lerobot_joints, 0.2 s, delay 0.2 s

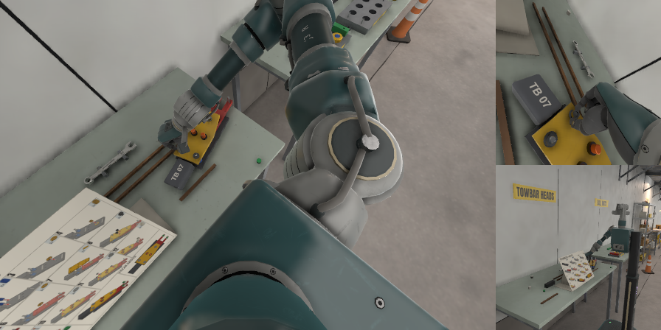R joints 94 51 -130 118 -145 30 -120, 463 -104 67, 0 -1 -100, 76 65 -1, 7, tips 15 31 125, 15 63 125, 6 43 74, -10 40 66, -21 39 59. Torso joints 794. Base. Head -49 69. Camera 90 -46 639, 23 -27 -93, -76 -65 0
{"j1.pos": 93.8, "j2.pos": 51.1, "j3.pos": -130.1, "j4.pos": 117.5, "j5.pos": -145.2, "j6.pos": 29.7, "j7.pos": -120.3, "grip.pos": 7, "thumb_x.pos": 14.9, "thumb_y.pos": 31.5, "thumb_z.pos": 124.9, "index_x.pos": 15.3, "index_y.pos": 62.9, "index_z.pos": 125.3, "middle_x.pos": 6.1, "middle_y.pos": 43.3, "middle_z.pos": 74.3, "ring_x.pos": -9.9, "ring_y.pos": 39.9, "ring_z.pos": 65.7, "little_x.pos": -21.4, "little_y.pos": 39.2, "little_z.pos": 59.3, "t1.pos": 793.9, "forward.pos": 0.0, "left.pos": 0.0, "turn_left.pos": 0.0, "pan.pos": -49.2, "tilt.pos": 68.8}

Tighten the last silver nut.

{"j1.pos": 93.8, "j2.pos": 51.1, "j3.pos": -130.0, "j4.pos": 117.5, "j5.pos": -145.2, "j6.pos": 29.7, "j7.pos": -120.5, "grip.pos": 0, "thumb_x.pos": 16.8, "thumb_y.pos": 49.2, "thumb_z.pos": 119.3, "index_x.pos": 17.9, "index_y.pos": 48.3, "index_z.pos": 120.7, "middle_x.pos": 6.1, "middle_y.pos": 43.3, "middle_z.pos": 71.3, "ring_x.pos": -9.9, "ring_y.pos": 39.9, "ring_z.pos": 62.7, "little_x.pos": -20.9, "little_y.pos": 39.2, "little_z.pos": 56.8, "t1.pos": 793.8, "forward.pos": 0.0, "left.pos": -0.1, "turn_left.pos": 0.0, "pan.pos": -49.2, "tilt.pos": 68.8}
